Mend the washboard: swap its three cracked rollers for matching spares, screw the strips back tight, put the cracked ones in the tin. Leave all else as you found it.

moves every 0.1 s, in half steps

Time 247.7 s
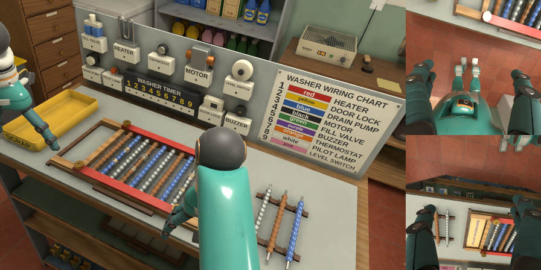C540 R513631325500600500402500521126t500425646i512574647m488574647e512600254 L410619372500600499598500479126t500575645i512426647m488426647e337573365

hold
hold
B502498499
B508493495
B516487490
B524480485
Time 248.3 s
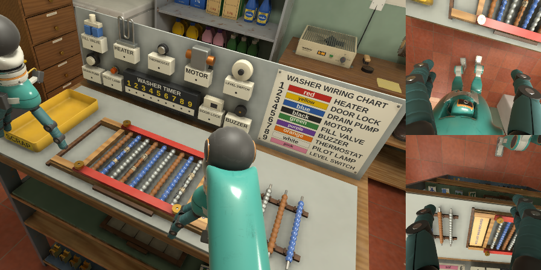C540 R518631325500600500403500523126t500425646i512574647m488574647e515600255 L416619375500600500597500477126t500575645i512426647m488426647e341573368

B531474481
B536470477
B539467474
B541465473
B542464473
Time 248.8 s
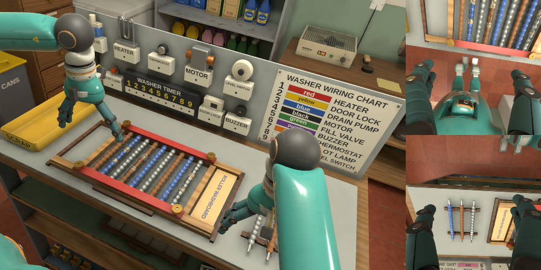C540 R544631328500600500405500532126t500425646i512574647m488574647e534600258 L447619387500600500595500469126t500575645i512426647m488426647e370573385

B541465474
B539467475
B535470478
B529475481
B523481485
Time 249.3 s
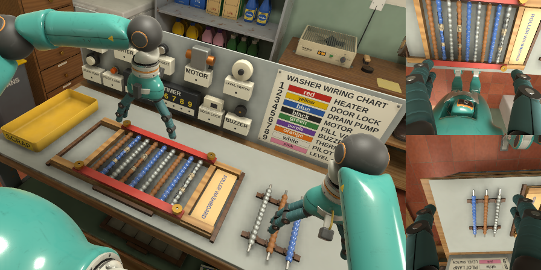C540 R569632328499600500408499539126t500425646i512574647m488574647e553600259 L478620395499600499592500461126t500575645i512426647m488426647e402573400

B516487490
B507494495
hold
hold
hold
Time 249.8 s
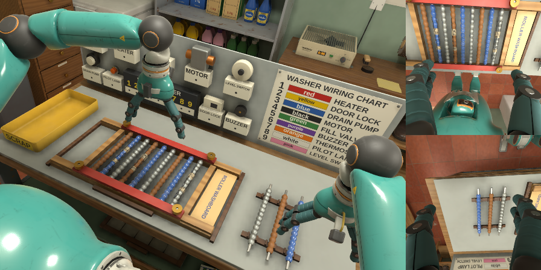C540 R572631327500600500409500541126t500425646i512574647m488574647e557600259 L481619395500600500591500460126t500575645i512426647m488426647e409573403

hold
hold
hold
hold
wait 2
R499502501
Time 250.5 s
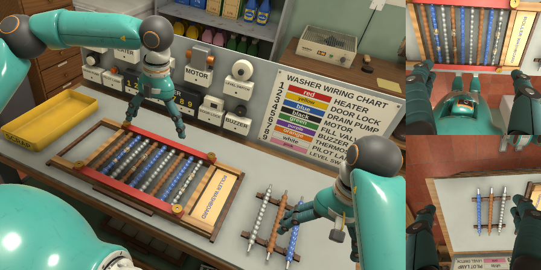C540 R572631328500600500409500541126t500425646i512574647m488574647e557600259 L481619396500600500591500460126t500575645i512426647m488426647e408573403

R497504503
R497504503
R496506504501500501500e504508504
R494508505e504512502
R494508505501498501500e504512502
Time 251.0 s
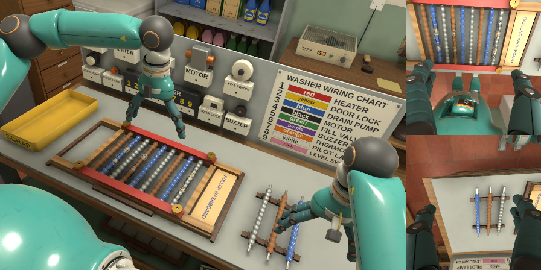C540 R571633329499600501409499541126t500425646i512574647m488574647e558601259 L482619396500600500591500460126t500575645i512426647m488426647e408573403

R491510505500498503500e504508504
R490510506501498504500e504510504
R490512509e504510504
R488512511501498501500e505512506
R487512512501496501500e507512507
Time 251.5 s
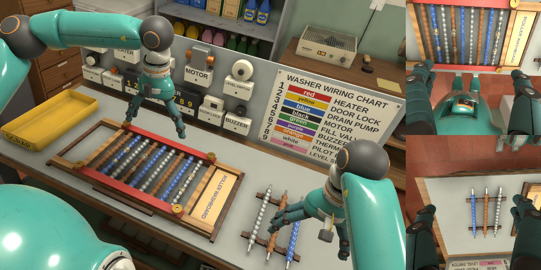C540 R569636331497600502408496539126t500425646i512574647m488574647e559604260 L482619396500600500591500460126t500575645i512426647m488426647e408573403

R485514513503496503500e507514507
R484514515e507514507
R484516515501498504500e506514510
R482514516501496504500e506512510
R481514517e508512515
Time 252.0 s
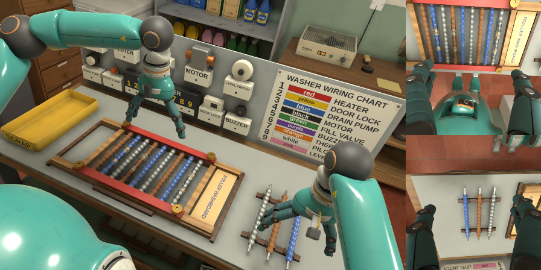C540 R564640334494600503407493536126t500425646i512574647m488574647e561608263 L481619396499600500591500460126t500575645i512426647m488426647e408573403

R479512519501496501500e508512515
R479514519501494501500e508512515
R478512520501494501500e508512515
R476510521500496503500e507508517
R475510520500496503500e507508520
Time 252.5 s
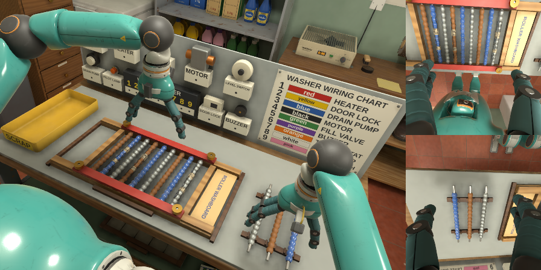C540 R558643339492600503406492532126t500425646i512574647m488574647e563611267 L481619396499600500591500460126t500575645i512426647m488426647e409573403

R475508520501494501500e507508520
R475508520501494501500e507508520
R475508520500494500500e507506520
R475506517500496500500e506502519
R475504517500496500500e504498520
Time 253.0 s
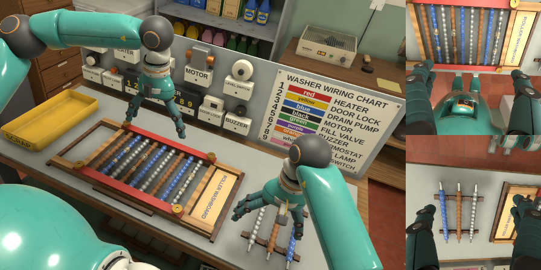C540 R551645344492600503404492528126t500425646i512574647m488574647e565612273 L482619396500600500591500460126t500575645i512426647m488426647e408573403

R476504516500494500500e504500520
R476504516e504500520
R475500514500496497500e504498520
R477500513500496497500e503494519
R478500511499496499500e503494516
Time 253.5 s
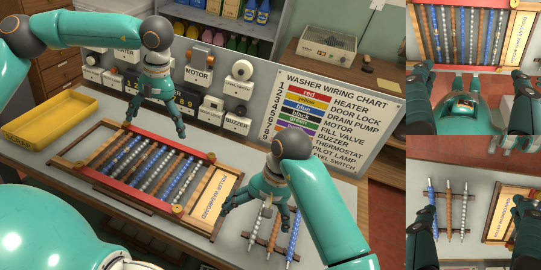C540 R545645348493600502403493524126t500425646i512574647m488574647e566611278 L481619396499600500591500460126t500575645i512426647m488426647e408573403

R480498510499496499500e503496519
R481498509
R480498507500498497500
R481498506500498497500e501492513
R483498505500496497500e499490511
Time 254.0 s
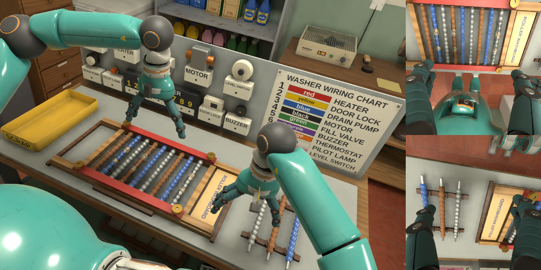C540 R540645350496600501402495522126t500425646i512574647m488574647e566609282 L481619396500600500591500460126t500575645i512426647m488426647e409573403

R486498505e498486507
R486496505499498499500e501490507
R486496502499500499500e500490508
R487498501500500497500e498490507
R490496501500500497500e497486503
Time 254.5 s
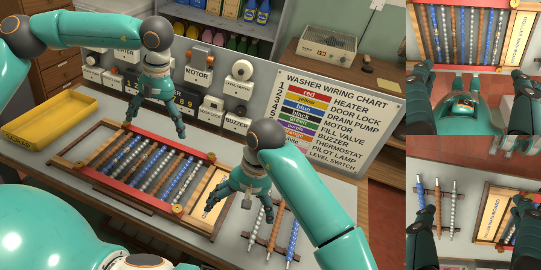C540 R536644351498600500402498521126t500425646i512574647m488574647e566606284 L481619396499600500591500460126t500575645i512426647m488426647e409573403

R490496501e498490504
R489498499499500499500e498490504
R492498500
R493496498
R493498498501498499500e499496501
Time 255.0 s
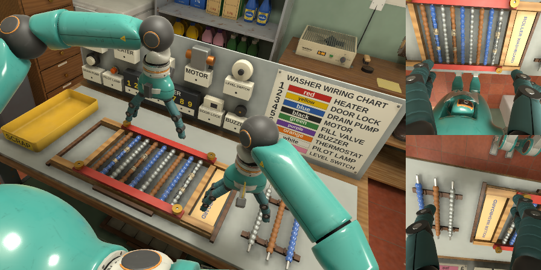C540 R534643351499600500402499521126t500425646i512574647m488574647e565604285 L481619396500600500591500460126t500575645i512426647m488426647e408573403

Re499492501
R497500500499500499500e499492501
R497500500
R497498500
hold
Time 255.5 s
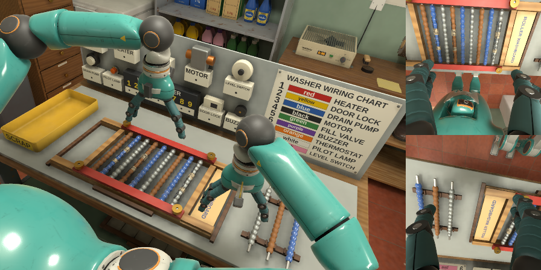C540 R533643350500600500402500520126t500425646i512574647m488574647e565603286 L481619396500600500591500460126t500575645i512426647m488426647e408573403

hold
hold
R469500514501492499500t500508500i500492500m500492500 L466502501500534500500t500492500i500509500m500509500
R439502528501484499500t500512500i500488500m500488500 L432502502501570499500t500488500i500512500m500512500
R416506538500478500500t500511500i500489500m500489500 L406506506501594499500t500489500i500511500m500511500
R408510541500476500500t500509499i500490499m500490499e498520615 L398510505500606500500t500491499i500511499m500511499e411526539
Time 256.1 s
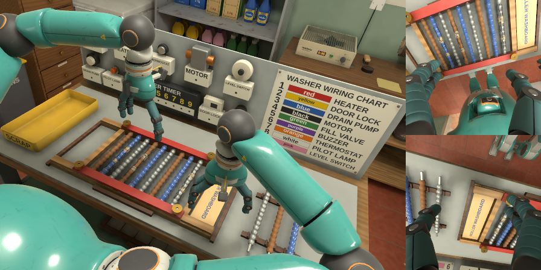C540 R522644355500600500401500510109t500436646i512562647m488562647e567607300 L469620396500600500566500425110t500564646i512437647m488437647e397576409

R414514539500478500500t500507500i500489500m500489500e487504605 L398516503500610503500t500493500i500511500m500511500e412530533
R423518534500478500500t500506500i500489500m500489500e481496590 L399522501501610501500t500494500i500511500m500511500e413536529
R436526527500480500500t500506500i500488500m500488500e482498570 L405530502501608501500t500494500i500512500m500512500e415542525
R448532522500484500500t500507500i500489500m500489500e484506557 L409536503500604503500t500493500i500512500m500512500e419548521
R465538515501486501500t500507500i500489500m500489500 L419544502500598503500t500492500i500512500m500512500e425548515
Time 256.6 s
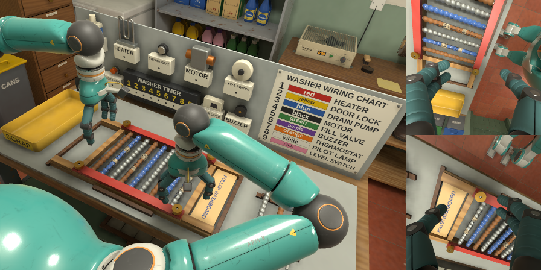C540 R503650363501600500400501491083t500446646i512546647m488546647e563608323 L443627396501600501473501404082t500554646i512455647m488455647e373586416

R480540510501488501500t500508500i500488500m500488500 L430550503499594501500t500492500i500512500m500512500e431548510
R493526504t500509500i500488500m500488500 L440558502499592501500t500491500i500512500m500512500e439548506
R499510501t500509500i500488500m500488500 L449566503500590503500t500491500i500512500m500512500e447546504
Rt500509500i500495500m500495500 L460572501501590501500t500491500i500505500m500505500
Rt500510500i500494500m500494500 L472578501501590501500t500489500i500505500m500505500
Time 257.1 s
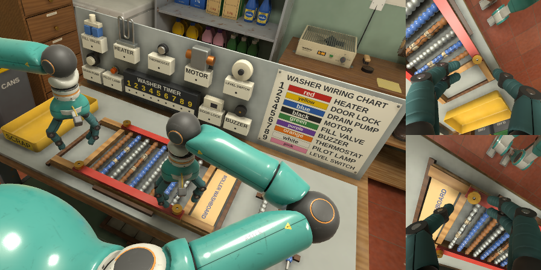C540 R500655365500600501401500486054t500459646i512530647m488530647e562611326 L428643397500600500410500457053t500541646i512471647m488471647e358599418

Rt500512500 L483574502500582500500t500488500i500503500m500503500
Rt500505500i500499500m500499500 L492564500500570500500t500495500i500501500m500501500
Rt500511497i500489497m500489497 L497538500500542500500t500489498i500511498m500511498
Rt500504500i500499500m500499500 Lt500496500i500501500m500501500
Rt500511497i500492498m500492498 L500500500500502500500t500489497i500508498m500508498
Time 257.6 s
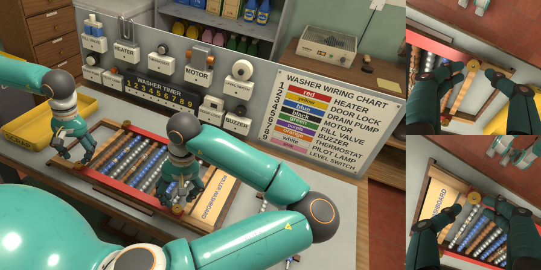C540 R500655365500600501401500486033t500473645i512523646m488523646e562611326 L425656397501600500400501505032t500527645i512478646m488478646e354608420

Rt500500501i500503501m500503501 L500500500t500500501i500496501m500496501
Ri500503501m500503501
R499502499500502500500 L500502500500498500500t500504501
R499514496499514501500 L499514501500488500500i500498500m500498500e499498499
R502528493499526501500i500501500m500501500 L498528504500478500500
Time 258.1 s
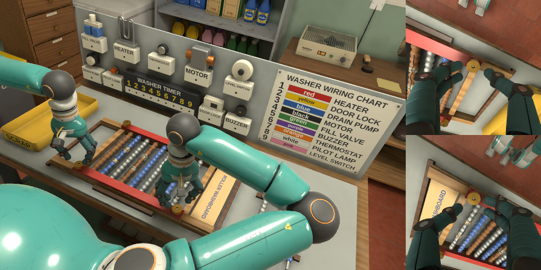C540 R500656364500600500400500490035t500473645i512525647m488525647e562611326 L425657397500600500400500502036t500527645i512474647m488474647e354608419

R503536495500520500500 L498532504500484500500
R500534497500508500500t500504500i500495500m500495500 L500530500500494500500t500496500i500504500m500504500
R500522500500502500500t500508500i500492500m500492500 L500520500t500489500i500511500m500511500
R500510500t500504499i500497499m500497499 Lt500497499i500503499m500503499
Rt500502500i500497500m500497500 L500502500t500498500i500502500m500502500
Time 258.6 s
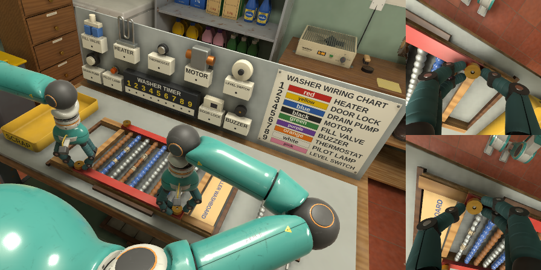C540 R500663364500600500400500500025t500479645i512520647m488520647e563614325 L425663397500600500400500494023t500520645i512480647m488481647e354611420

Rt500505500i500495500m500495500 Lt500499500i500501500m500501500
Rt500504500i500496500m500496500 Lt500493499i500506499m500505499
Rt500505500i500496500m500496500 Lt500489497i500509498m500509498
Rt500503499i500497499m500497499 Lt500490496i500509497
Rt500508497i500494498m500494498 Lm500506498
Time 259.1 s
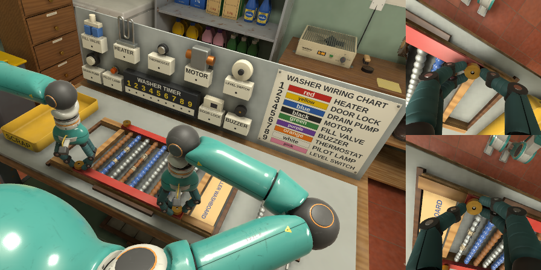C540 R500663364500600500400500499020t500481646i512518647m488518647e563614325 L425664397500600500400500494019t500518645i512481646m488484646e354611420

R500500500500492500500t500512494i500490496m500490496 L500500500500492500500t500492498i500508498m500505499
R500500500500452500500t500512495 L500498500500450500500
R500498503500406500500t500513496i500490497m500490497 L501498499500406500500e501484499
R500498503500384500500t500512496 L501500499499382499500t500492497
R499498501500380500500 L501500499499378499500
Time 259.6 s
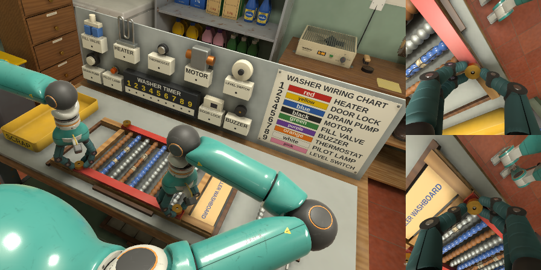C540 R500663364500600500411500455017t500482645i512517646m488517646e563617325 L425663397500600500413500451018t500519645i512482647m488484646e354609419

R499498501499378499500t500512495e498506507 L501500499499378499500t500491496
R499500501499378499500 L501500499499378499500t500491497i500507498
R499500501500378500500 L503500500499378499500e499482496
R500500500500378500500 L503500500500378500500
R500498500500378500500 L501500501500378500500
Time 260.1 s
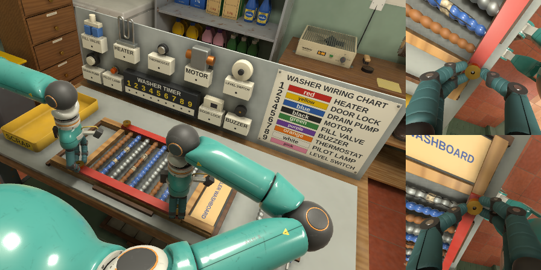C540 R500663364500600500512500401017t500482645i512517647m488517647e563620327 L425663397500600500518500402018t500519645i512482647m488484646e354605419

R500498500500378500500 L503500503499378499500t500489496i500508497m500506498
R500500500500380500500e500496500 L503500503499378499500t500488496i500509497e499486499
R500500500500378500500e500488497 L503500503500378500500t500488495m500507497
R500498500500378500500 L501500504500378500500i500509497
R500500500500378500500 L501500504499378499500
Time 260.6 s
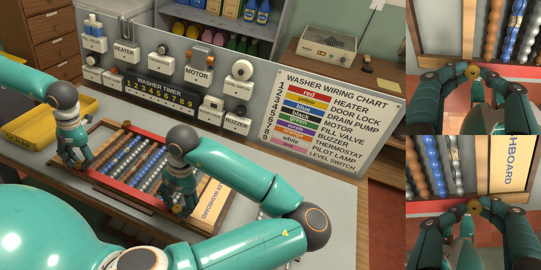C540 R499663364500600500594500467017t500482645i512516647m488517647e563621327 L425663397500600500596500472017t500518645i512482646m488485646e354603418

R500500500500378500500e500500500 L501500504499378499500
R501500499499378499500e502486496 L498500504500378500500e498484494
R501498499500378500500 L498500504500378500500
R501500501500378500500 L498500504500378500500
R501500501500380500500e500504500 L497500503500378500500
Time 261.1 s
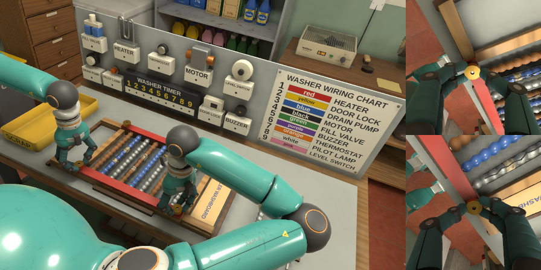C540 R500663363500600500571500571017t500482645i512516647m488516647e563622327 L425663397500600500567500574017t500518645i512482646m488484646e353600417

R501498501500380500500e502486496 L497500503500378500500e499484496
R501500501500378500500 L497500503499378499500
R501500501500378500500t500510497i500493498m500493498e500506500 L497500503499378499500t500491497i500507498m500506498
R501500501499378499500t500503499i500498499m500498499 L497500500500378500500t500497499i500503499m500502499
R501500501499394499500t500499500i500501500m500501500 L497500500499394501500t500501500i500499500m500499500
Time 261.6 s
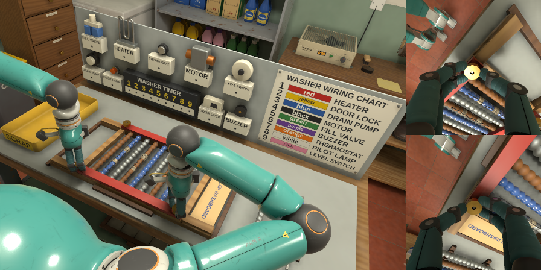C540 R500663363500600500468500595018t500481646i512516647m488516647e563622327 L425663398500600500462500593018t500518645i512482647m488484646e353597416

R500498500500476500500t500498500i500502500m500502500 L499498501500478500500t500502500i500498500m500498500e500494497
R500496500500566500500t500497500i500503500m500503500 L499496501500566500500t500503500i500497500m500497500
R499496499500612500500t500496500i500504500m500504500e502480496 L500496500500612500500t500504500i500496500m500496500
R497500500500622500500t500495500i500506500m500506500 L500500500501620501500
R499500501501622501500t500497500 L503500500501622501500e505510506
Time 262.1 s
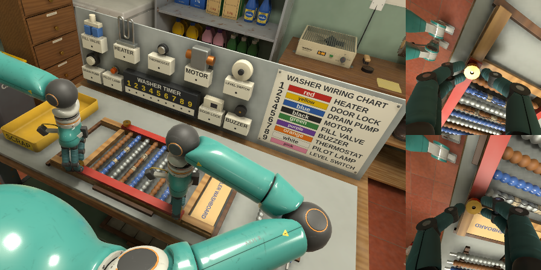C540 R500662363500600500503500600026t500477646i512520647m488520647e563620327 L425663398500600500497500600026t500522645i512478647m488479646e353598416

R500500500501622501500t500499500i500503500 L503500500500622500500t500501500m500498500
R500500500500622500500 L501500499500622500500t500501500m500498500e499504501
R497500500500620500500 L500500497501622501500t500501500
R499500501500620500500e500484497 L501500499501622501500t500501500
R499500501500622500500 L501500499500622500500t500501500
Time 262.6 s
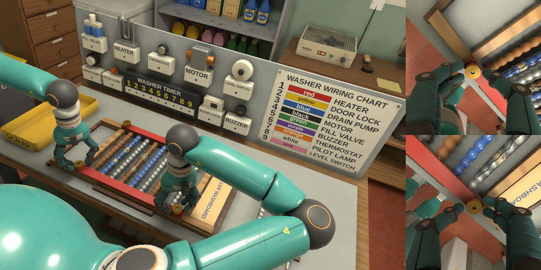C540 R499662364500600500595500531032t500475646i512524647m488524647e563617326 L425663397500600500593500536030t500524645i512476647m488477646e354601418

R501500501500622500500 L500500500500622500500
R501500501501622499500e500482494 L499500499500620500500e501508501
R501500501501622499500 L499500499500620500500
R500500500500622500500 L499500499500622500500
R500500500501622501500 L499502499501622501500e498512504
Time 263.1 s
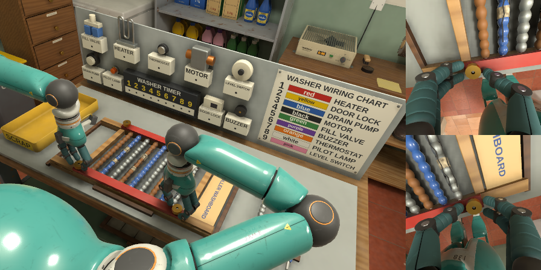C540 R500663364500600500569500427032t500475646i512524647m488524647e563613325 L425663397500600500573500432031t500525645i512476647m488477646e354604418

R501500501503620500500e500486494 L500500500503622500500
R501500501500620500500 L500498500500622500500
R500498500500622500500 L497498500500622500500e499512501
R500500500500622500500 L497500500501620501500
R501500499500622500500 L500502500501620501500e500506500
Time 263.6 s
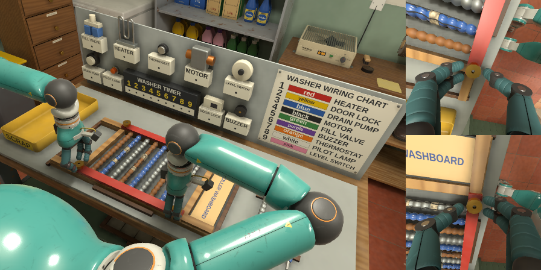C540 R500662364500600500465500406032t500475646i512524647m488524647e562609324 L425662397500600500471500404031t500525645i512476647m488477646e354607419

R501502499500622500500 L500502500500622500500
R501500499503622500500t500505500i500495500m500495500 L500498503500622500500t500496501i500505500m500503501
R501502499503620500500i500494500e499488493 L499502501501622501500m500504501
R501504499500612500500t500505500m500495500 L500504500501614501500t500495500i500506500m500504500
R500502500500572500500t500506500i500494500m500495500 L500502500500572500500t500494500i500506500m500506500
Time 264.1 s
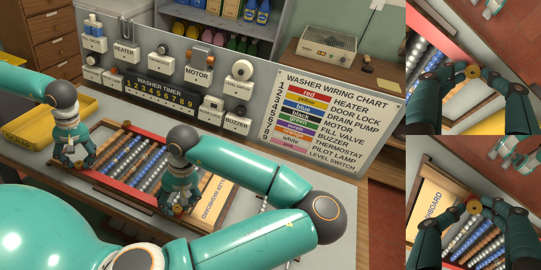C540 R500663364500600500401500487023t500479646i512520647m488520647e562607323 L425663397500600500402500482024t500521646i512481647m488480647e354611420

R499500501500528500500t500503499i500497499m500498499 L499502501500528500500t500497499i500502499m500502499
Rt500507497i500495498m500495498 Lt500493497i500504498m500504498
R500500500t500512495i500492497m500491497 L500500500t500489495i500508496m500507497
R500500500500492500500t500513495i500491497m500491497 L501500501500490500500t500488496i500509497m500508498e501492499
R500500500500450500500t500513495i500490497m500491497 L500500500500450500500t500489496i500509497m500508498e500486497
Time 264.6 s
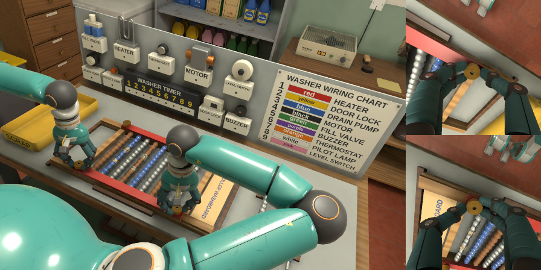C540 R500663364500600500400500498019t500481645i512518646m488517646e562606323 L425663397500600500400500492019t500519645i512482646m488483646e354611420

R499500501500406500500 L501498499500406500500
R499500501499384501500e500508503 L501498499499382499500t500488495i500510497m500508497
R499498501497380500500 L503500500499378499500
R499500501499378499500 L501500501499378499500i500509497
R500500500500378500500 L501498501500378500500t500487495e500488497
